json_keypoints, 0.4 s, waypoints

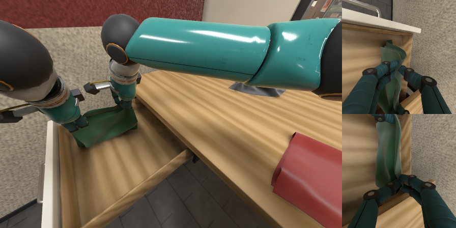R 540 109 832, 48 33 -81, 70 41 59, 0, tips 0 -4 144, 12 8 147, -12 10 145. L 476 223 830, 51 31 -81, 70 40 59, 0, tips 0 7 145, 12 -7 146, -12 -7 147. Base. Head -8 40. Camera 192 -12 1053, 76 -11 -64, -14 -99 0
{"right": {"points": [481.6, 69.6, 929.4, 532.7, 105.2, 826.3, 546.7, 113.4, 838.1], "thumb": [0.0, -3.7, 144.5], "index": [11.5, 8.5, 146.8], "middle": [-11.5, 9.8, 144.7]}, "left": {"points": [415.6, 186.8, 926.8, 483.4, 227.5, 836.1, 469.5, 219.4, 824.2], "thumb": [0.0, 6.9, 144.5], "index": [11.5, -7.0, 145.9], "middle": [-11.5, -6.6, 146.6]}, "base": [0.0, 0.0, 0.000], "head": [-0.139, 0.698]}

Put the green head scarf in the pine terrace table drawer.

{"right": {"points": [407.0, 25.7, 845.8, 443.6, 52.7, 734.4, 459.1, 61.6, 743.4], "thumb": [0.0, 12.1, 135.2], "index": [11.5, -7.9, 138.9], "middle": [-11.5, 1.1, 140.8]}, "left": {"points": [340.6, 142.7, 843.4, 395.1, 176.0, 741.3, 379.8, 166.9, 732.2], "thumb": [0.0, -10.3, 135.0], "index": [11.5, 6.1, 139.7], "middle": [-11.5, 8.3, 139.3]}}
